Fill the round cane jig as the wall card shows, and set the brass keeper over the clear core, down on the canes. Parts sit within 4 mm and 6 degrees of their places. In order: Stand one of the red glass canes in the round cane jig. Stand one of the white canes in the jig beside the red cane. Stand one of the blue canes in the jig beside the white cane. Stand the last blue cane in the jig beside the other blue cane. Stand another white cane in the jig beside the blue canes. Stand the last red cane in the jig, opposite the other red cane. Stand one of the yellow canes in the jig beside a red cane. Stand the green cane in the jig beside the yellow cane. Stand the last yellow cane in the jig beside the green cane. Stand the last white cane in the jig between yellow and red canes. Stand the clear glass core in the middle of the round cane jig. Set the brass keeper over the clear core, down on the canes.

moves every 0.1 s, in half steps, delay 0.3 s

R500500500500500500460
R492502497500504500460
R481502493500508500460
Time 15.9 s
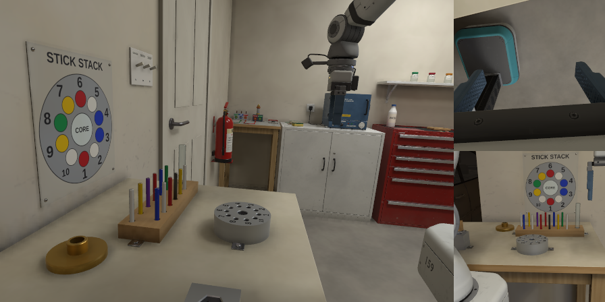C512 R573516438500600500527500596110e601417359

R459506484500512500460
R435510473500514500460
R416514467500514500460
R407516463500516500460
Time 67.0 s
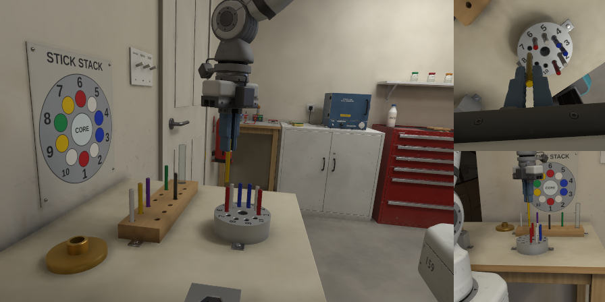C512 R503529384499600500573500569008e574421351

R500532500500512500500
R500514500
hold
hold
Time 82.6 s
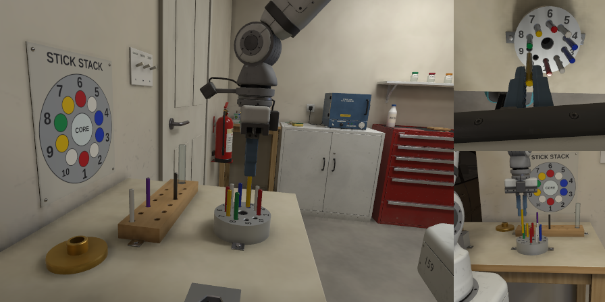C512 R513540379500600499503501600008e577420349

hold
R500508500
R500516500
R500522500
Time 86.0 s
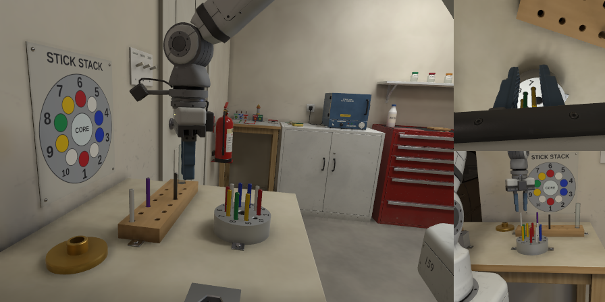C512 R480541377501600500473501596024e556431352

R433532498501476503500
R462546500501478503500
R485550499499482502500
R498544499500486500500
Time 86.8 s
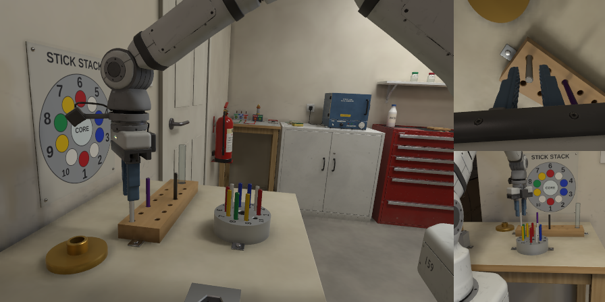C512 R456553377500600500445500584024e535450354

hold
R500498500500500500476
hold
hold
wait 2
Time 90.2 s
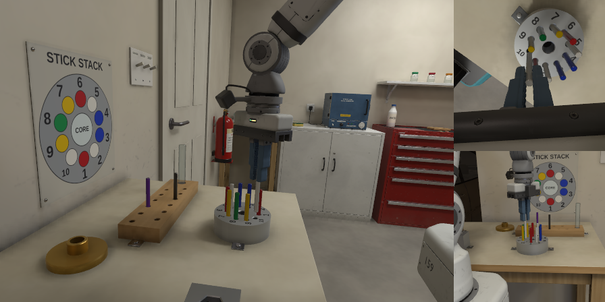C512 R517542381500600500436500577008e578420350

R500506500
R500512500
R500520500
R499522502
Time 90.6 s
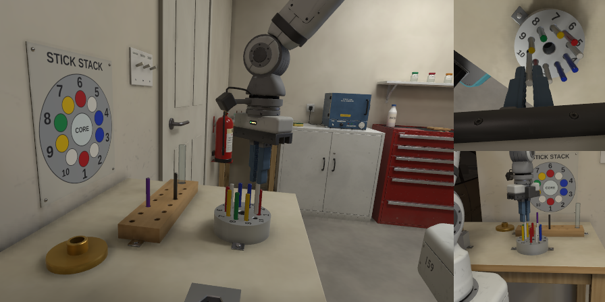C512 R517543381500600500436500577008e578420350

R500526500
R500528500
R500528500
R500526500
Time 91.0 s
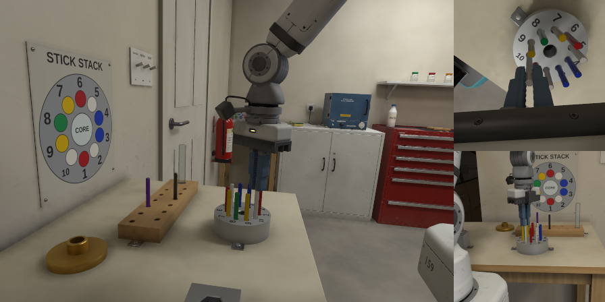C512 R517547381500600500436500577008e575421352

R500518500
R500510500
hold
R500502500
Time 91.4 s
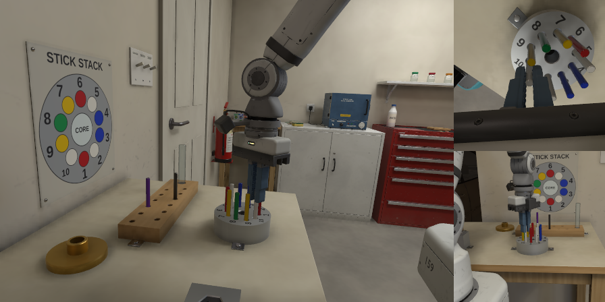C512 R517553381500600500436500577008e572423353

hold
hold
R500498500500500500530
hold
hold
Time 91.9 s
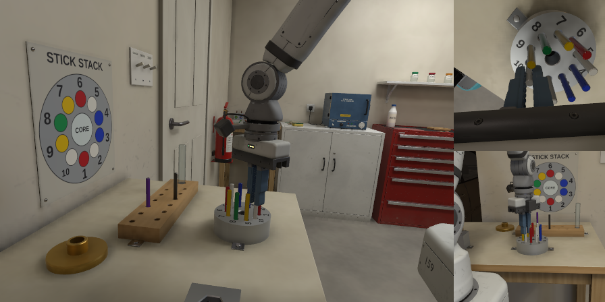C512 R517554381500600500436500577008e571424354

hold
hold
hold
R500498500
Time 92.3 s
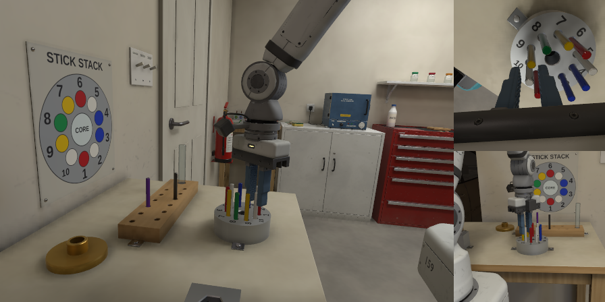C512 R517553381500600500436500577025e571423354

R500484500
R500468500
R496452505
R488446515
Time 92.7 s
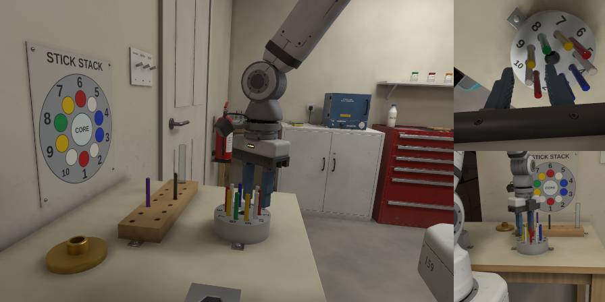C512 R517553381500600500436500577038e571423354

R470452536
R454462558
R440472574
R434478581
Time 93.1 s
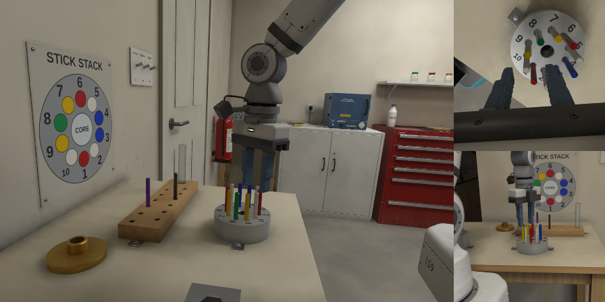C512 R516544382500600500436500577038e576421352

R433482583
R433484583
R432482585
R431482584
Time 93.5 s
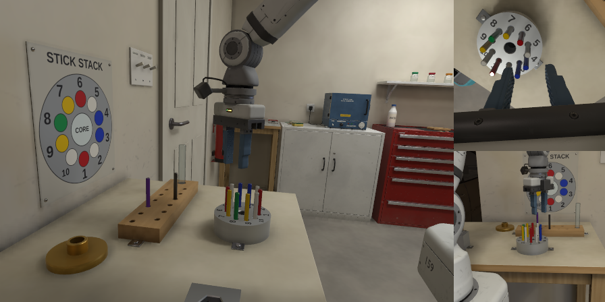C512 R504538397500600499436501577038e570425358

R432482585
R433484583
R433486583
R434492579
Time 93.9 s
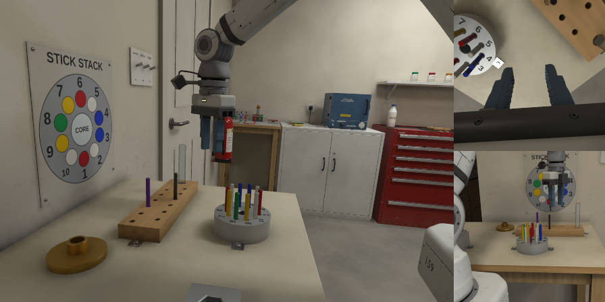C512 R490534415500600499436501577038e559434368

R445506566
R460522549
R477540528
R492554510
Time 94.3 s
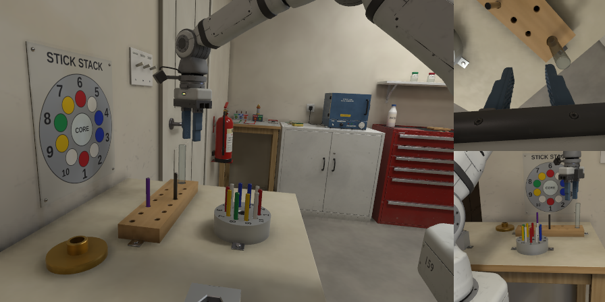C512 R476531432500600499436501577038e548448379

R497550501
R500538500
R500522500
hold
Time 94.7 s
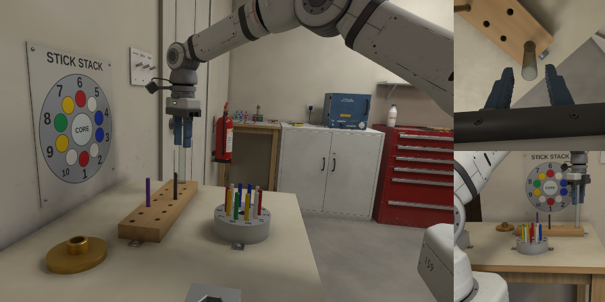C512 R471539439500600499436501577038e543459385

hold
hold
hold
R500498500500500500462
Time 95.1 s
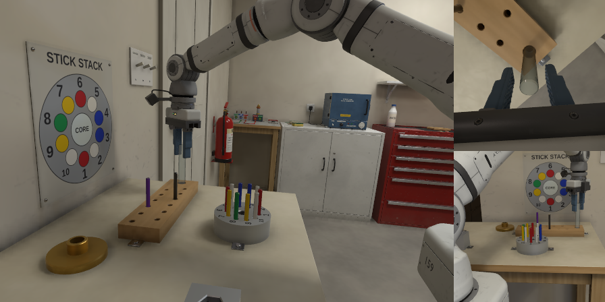C512 R471545439500600500436500577038e542461385

hold
hold
hold
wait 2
R501498498
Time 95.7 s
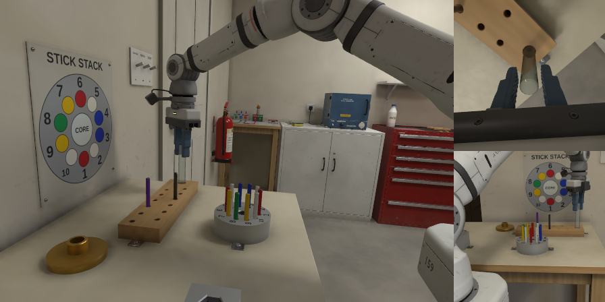C512 R471545439500600500436500577023e542460385

R501484498
R500466500
R502438501
R503420499
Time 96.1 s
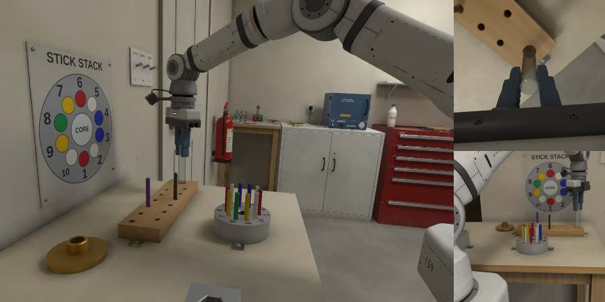C512 R471544439500600500436500577019e542460385

R504412495
R508420490
R518434479
R529450466
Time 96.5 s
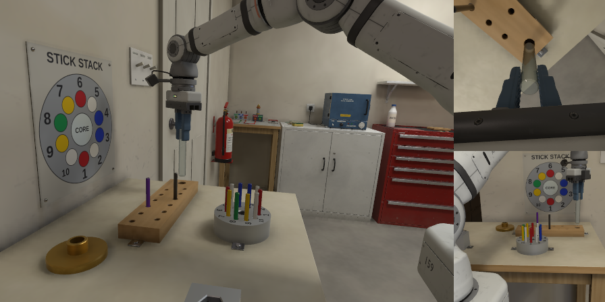C512 R471531439500600500436500577019e544457384

R540466451
R549482439
R557494427
R564498420
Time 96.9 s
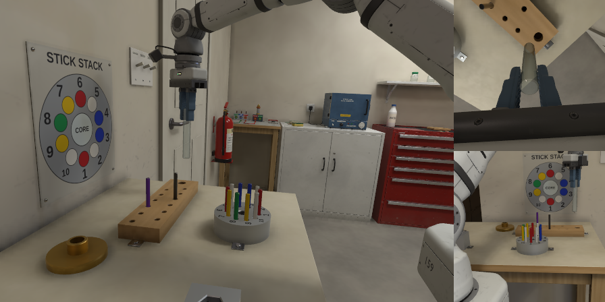C512 R475518434500600500436500577019e548449380

R567498417
R567498417
R565500417
R565500417
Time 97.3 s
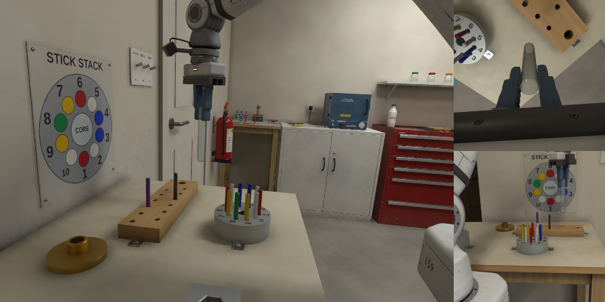C512 R487517418500600500436500577019e560434369

R564502419
R563508422
R551520437
R537532454
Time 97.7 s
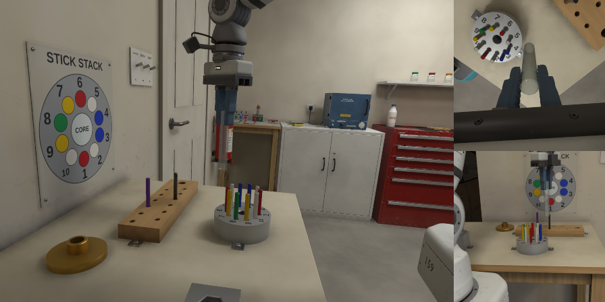C512 R501517400500600500436500577019e573423357

R519548475
R508560488
R501556496
R500540500
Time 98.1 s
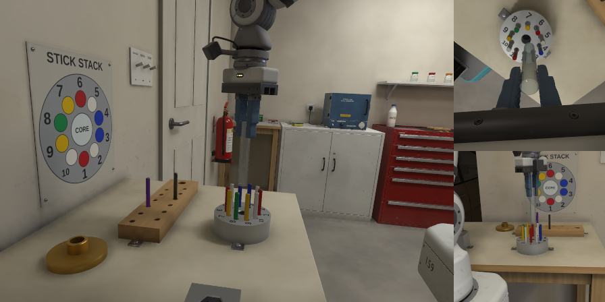C512 R511523388500600500436500577019e582418349

R500520500
hold
hold
hold
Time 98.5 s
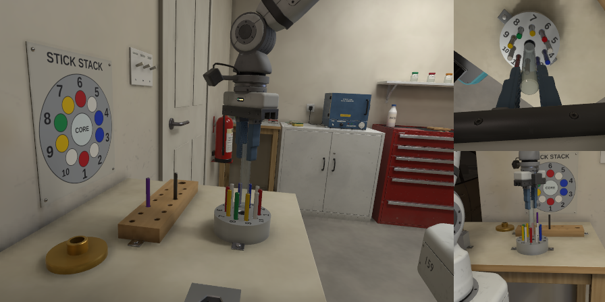C512 R511533387500600500436500577019e578420351

hold
R500506500
R500514500
R500520500
R500524500
R500526500
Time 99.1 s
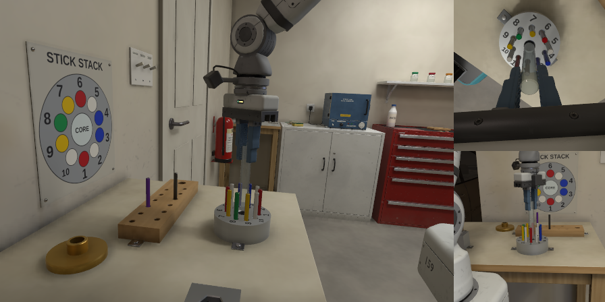C512 R511534387500600500436500577019e578420351

R500528500
R500526500
R500524500
R500518500
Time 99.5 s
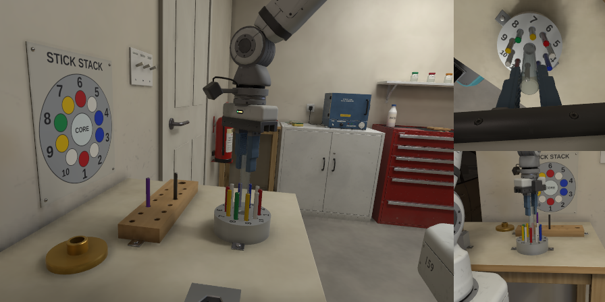C512 R511539387500600500436500577019e575421353

R500510500
R500504500
hold
hold
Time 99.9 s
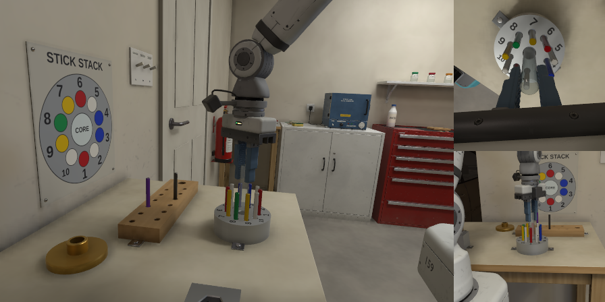C512 R511544387500600500436500577019e572423354

R500500500502500501539
hold
R500500500500500500500
hold
hold
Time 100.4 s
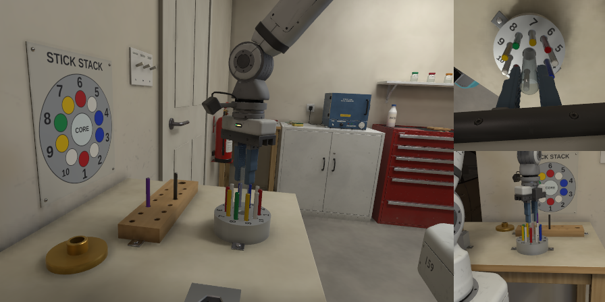C512 R511545387500600500436500577019e572423354

hold
hold
hold
R500496500
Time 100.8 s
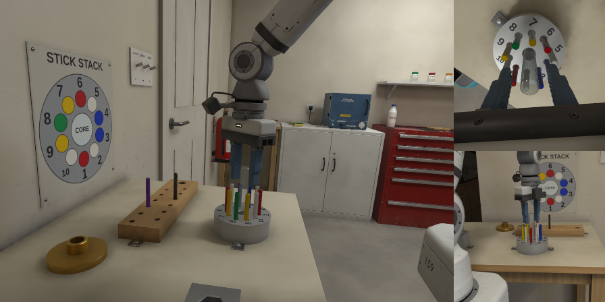C512 R511545387500600500436500577048e572423354

R500482500
R500466500
R497452497
R486448493
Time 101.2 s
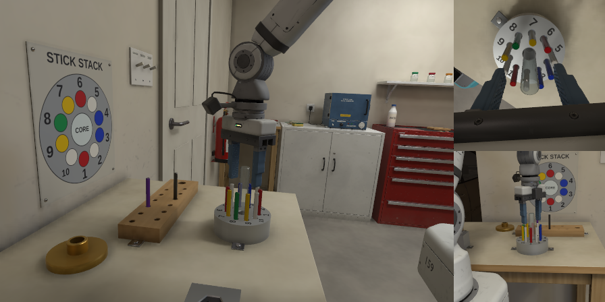C512 R511545387500600500436500577058e572423354

R458464481
R432486470
R412508461
R404520458
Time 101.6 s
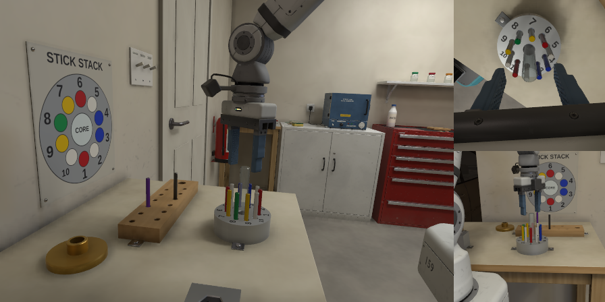C512 R510536386500600500436500577058e576421352

R403524456
R401524455
R401524455
R401524457
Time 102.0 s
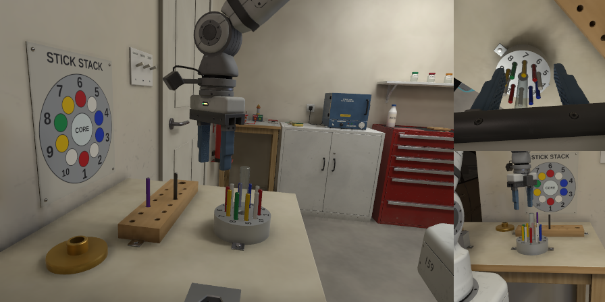C512 R493536379500600500436500577058e565426351

R401524457
R403524458
R403528456
R405530456
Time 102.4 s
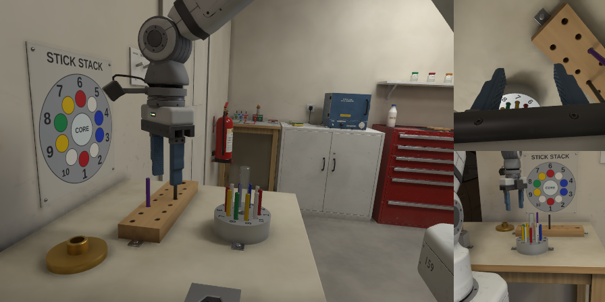C512 R472541370501600500436500577058e549435349

R416538462499500502500
R430544469
R454542480
R476534490
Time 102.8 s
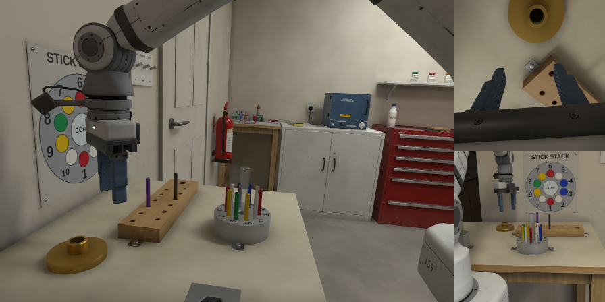C512 R451547361501600500436500577058e534449346

R492518497
hold
hold
hold
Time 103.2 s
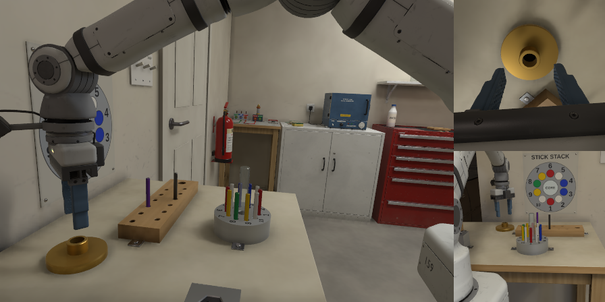C512 R440555356500600500436500577058e525461345

hold
R500512500
R500526500
R502542501
R502550501
